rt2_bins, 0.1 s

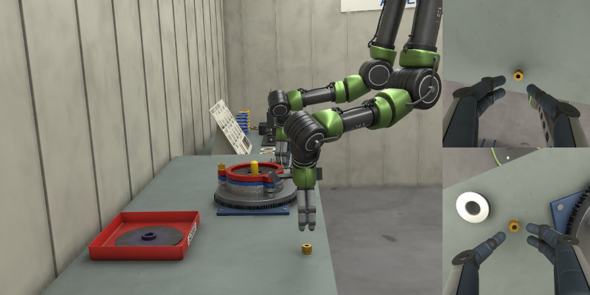R 490 -239 64, 2 8 -100, 25 96 8, 34, tips 0 -26 146, 12 25 146, -12 25 146. L 425 420 81, -1 9 -100, 5 -99 -9, 34, tips 0 26 146, 12 -26 146, -12 -25 146. Base. Camera 437 1609 519, 15 -97 -20, -99 -14 -6

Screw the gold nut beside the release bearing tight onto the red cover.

0 128 128 127 128 129 166 187 128 128 128 128 128 128 128 128 128 128 128 128 128 128 129 186 128 128 128 128 128 128 128 128 128 128 128 128
